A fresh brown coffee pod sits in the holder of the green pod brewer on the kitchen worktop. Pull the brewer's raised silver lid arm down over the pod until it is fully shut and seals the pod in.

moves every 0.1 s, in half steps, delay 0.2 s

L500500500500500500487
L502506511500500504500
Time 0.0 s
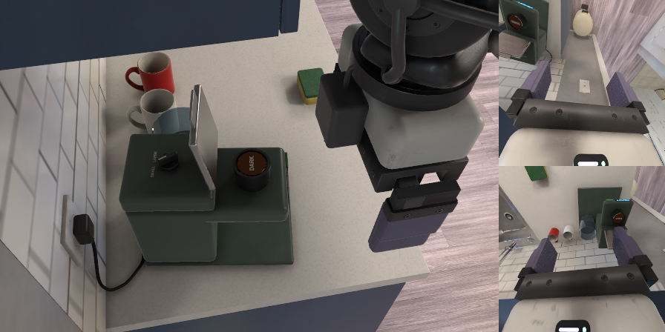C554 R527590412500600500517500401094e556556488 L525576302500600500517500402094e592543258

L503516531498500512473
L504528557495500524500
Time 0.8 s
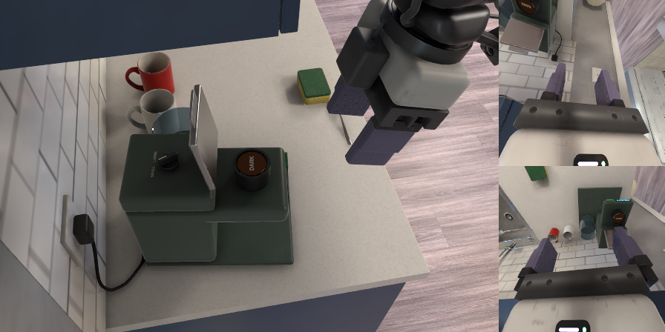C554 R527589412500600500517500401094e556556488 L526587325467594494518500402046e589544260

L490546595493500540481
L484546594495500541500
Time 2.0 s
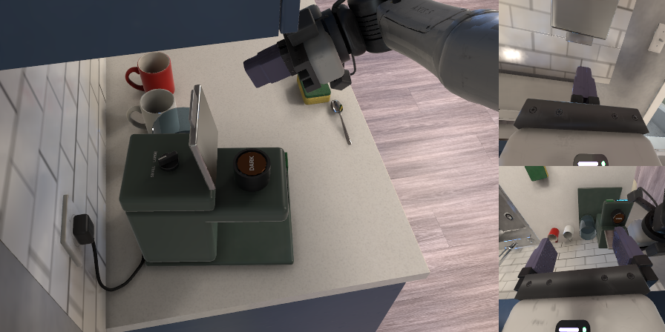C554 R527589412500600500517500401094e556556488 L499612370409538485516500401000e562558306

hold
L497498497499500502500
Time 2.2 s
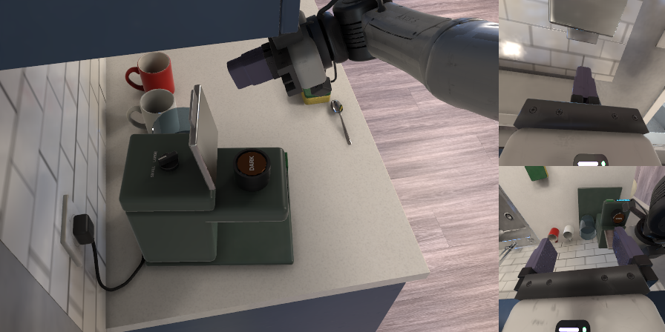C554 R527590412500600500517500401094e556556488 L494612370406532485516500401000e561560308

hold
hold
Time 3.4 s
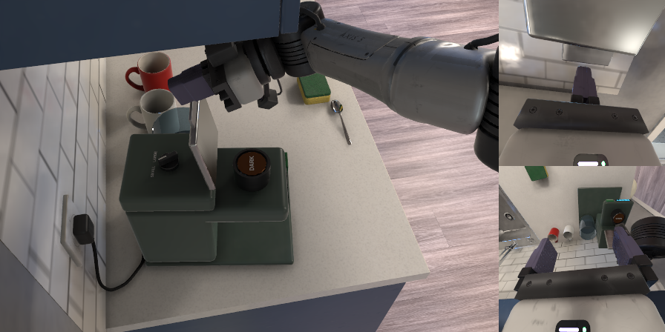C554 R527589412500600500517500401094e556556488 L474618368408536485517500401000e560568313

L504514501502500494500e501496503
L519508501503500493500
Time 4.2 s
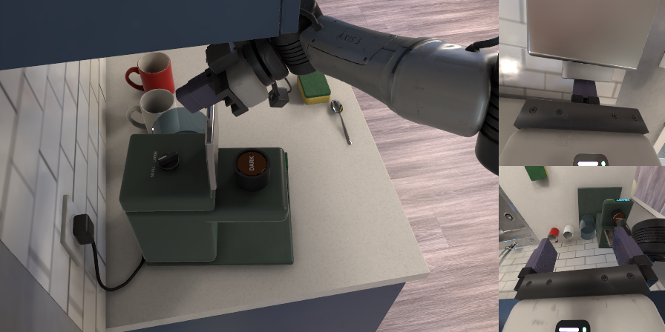C554 R527589412500600500517500401094e556556488 L479622368415550486517500401000e560568312

L560526499505500476500
L558532500504500478500
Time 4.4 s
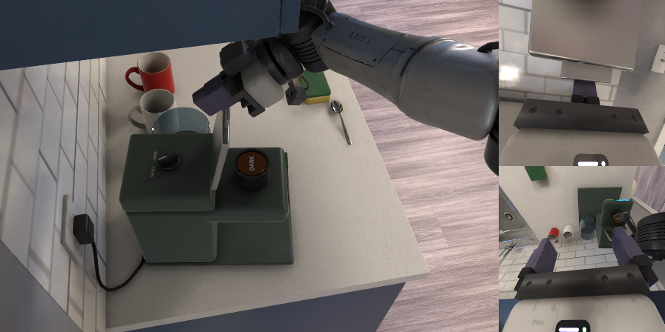C554 R527590412500600500517500401094e556556488 L486624368419557486517500401000e560567309

L556536500504500478500e502504484
L553542501504500478500e501508485
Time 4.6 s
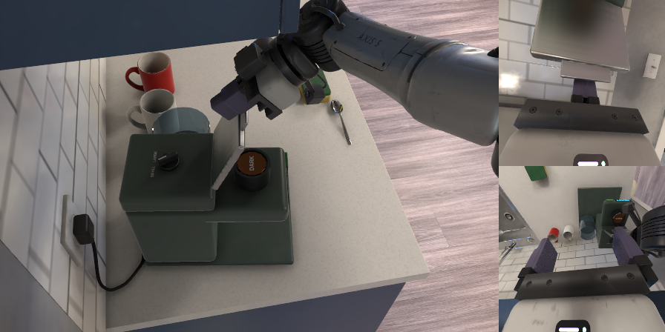C554 R527590412500600500517500401094e556556488 L492627368424564487517500401000e561566307

L549544499504500478500e500514487
L547550501503500480500e500522489
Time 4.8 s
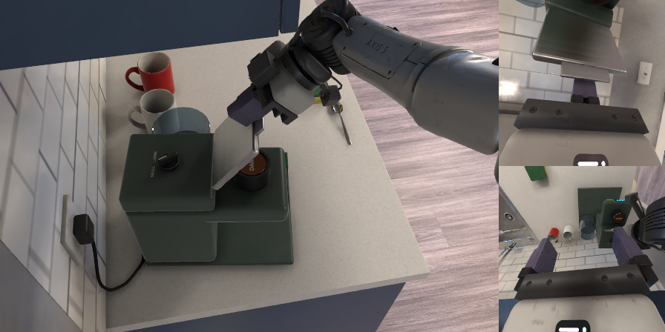C554 R527589412500600500517500401094e556556488 L497631368429569488516500401000e561567305

L542554501502500484500e499522497
L534554500502500490500
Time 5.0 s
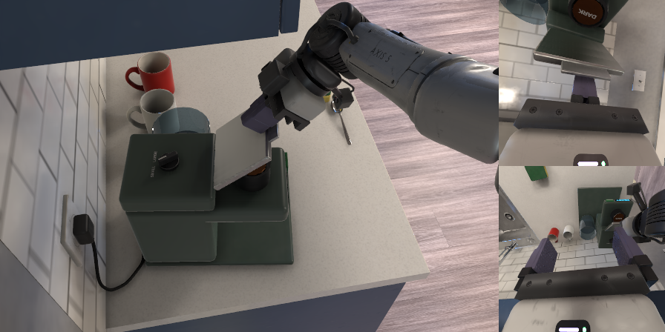C554 R527590412500600500517500401094e556556488 L502636368435575489516500401000e561568304

L526552499
L517544500
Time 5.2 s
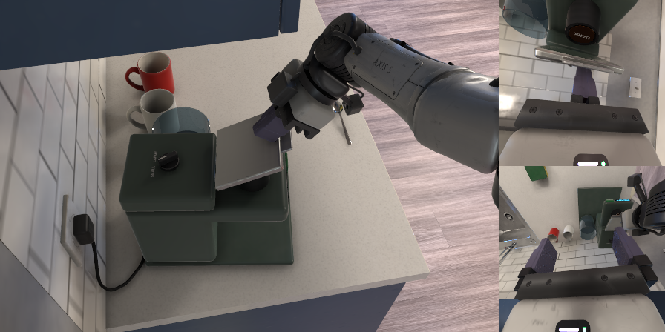C554 R527590412500600500517500401094e556556488 L507641368438578490516500401000e561570303

L508534501
L504528500
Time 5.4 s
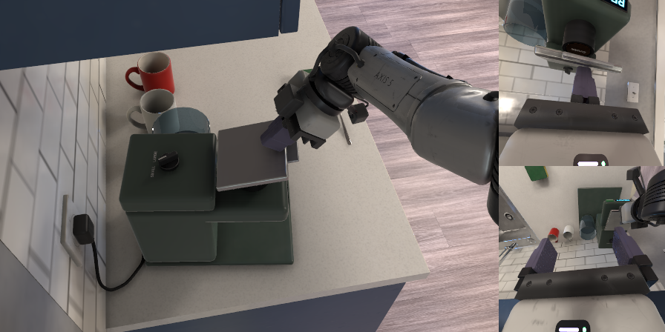C554 R527590412500600500517500401094e556556488 L509647368439579490516500401000e561573303

L503522499
L502518501
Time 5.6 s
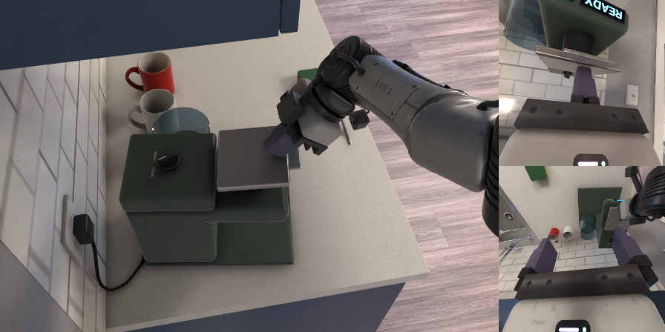C554 R527590412500600500517500401094e556556488 L510650368439579490516500401000e561576303

L502514501
hold
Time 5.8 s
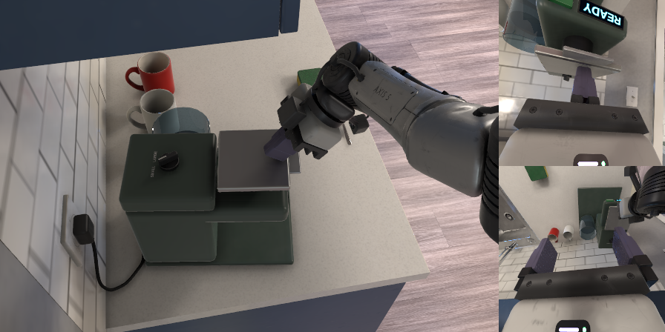C554 R527590412500600500517500401094e556556488 L510652368439579490516500401000e561578303

L500510500
hold
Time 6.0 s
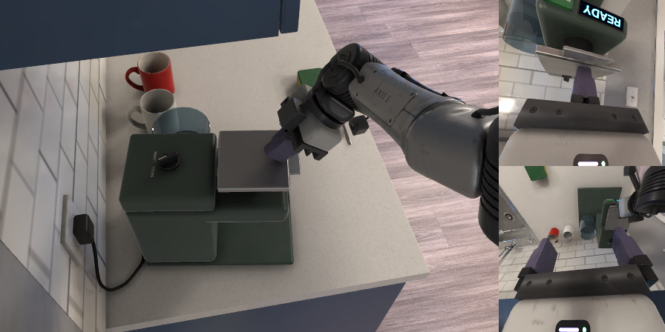C554 R527589412500600500517500401094e556556488 L510652368439579490517500401000e561578303

hold
L502488501e499486502
L506464500500500500540e501470496
L513436500500500500540e503450493
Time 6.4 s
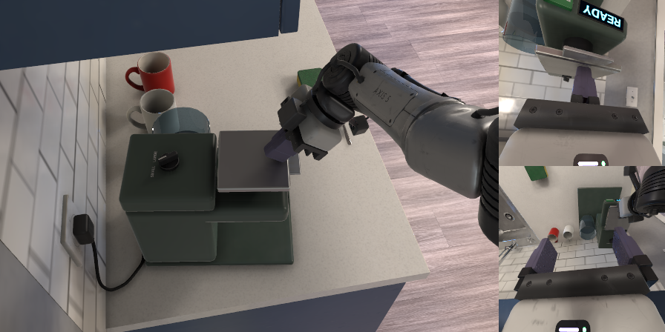C554 R527590412500600500517500401094e556556488 L510652368439579490517500401000e561578303

L524424498500500500540
L536420501500500500540
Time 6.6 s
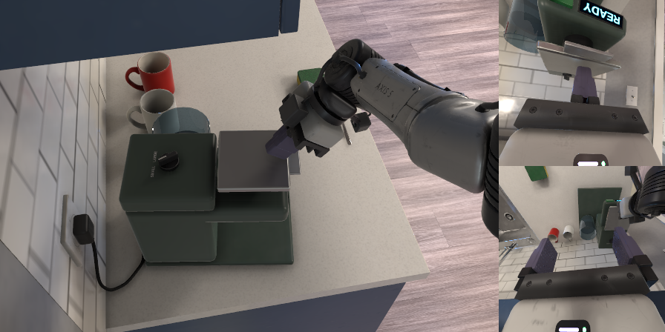C554 R527590412500600500517500401094e556556488 L511649368439579490516500401000e561575303

L545428500500500500540
L545446500498500499540
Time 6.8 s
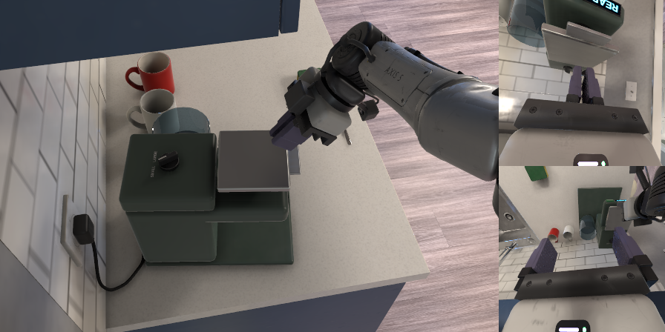C554 R527590412500600500517500401094e556556488 L513642368439579490516500401011e561570301

L536460501500500500540
L521480501500500500540
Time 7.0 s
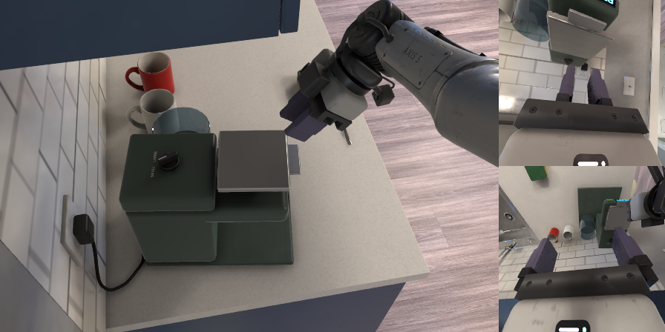C554 R527589412500600500517500401094e556556488 L518634368439579490516500401029e562565299

L508492501500500500540
L500500500500500500538
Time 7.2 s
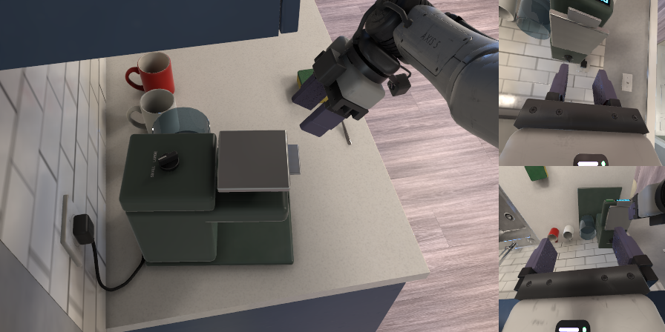C554 R527590412500600500517500401094e556556488 L522629368439579490516500401047e563562298

hold
hold
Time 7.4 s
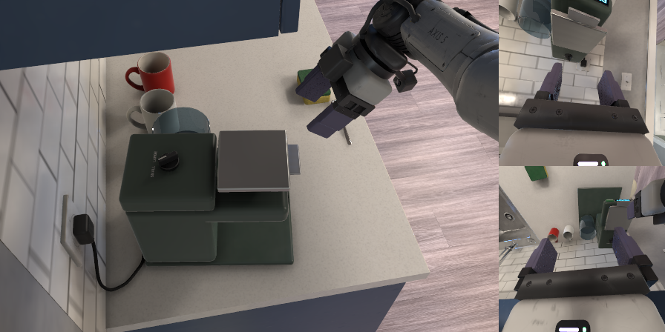C554 R527590412500600500517500401094e556556488 L523628368439579490516500401065e563561298

hold
hold
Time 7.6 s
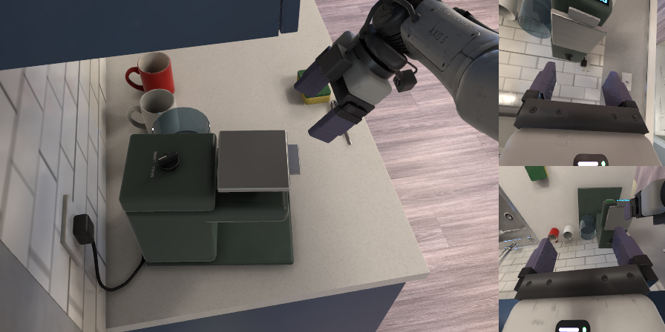C554 R527590412500600500517500401094e556556488 L522628368439579490516500401083e563561298

hold
hold
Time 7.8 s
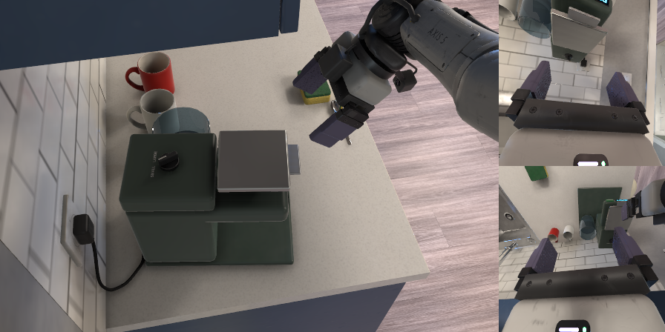C554 R527590412500600500517500401094e556556488 L522628368439579490516500401094e563562298

hold
hold
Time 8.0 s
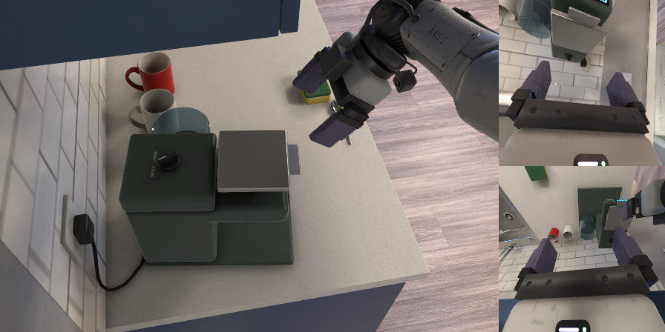C554 R527590412500600500517500401094e556556488 L522628368439579490516500401094e563562298

hold
hold
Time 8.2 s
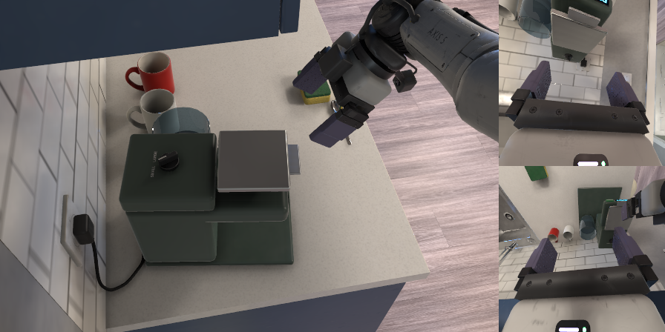C554 R527590412500600500517500401094e556556488 L522628368439579490516500401094e563562298

hold
hold
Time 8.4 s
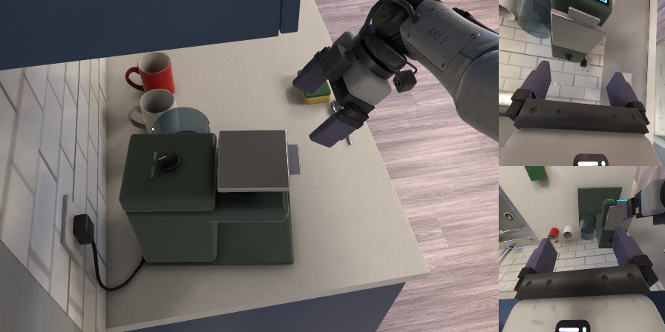C554 R527590412500600500517500401094e556556488 L522629368439579490516500401094e563562298

hold
hold
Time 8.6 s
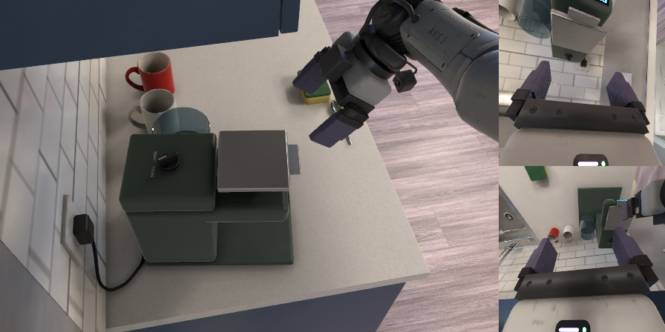C554 R527590412500600500517500401094e556556488 L522629368439579490516500401094e563562298

done
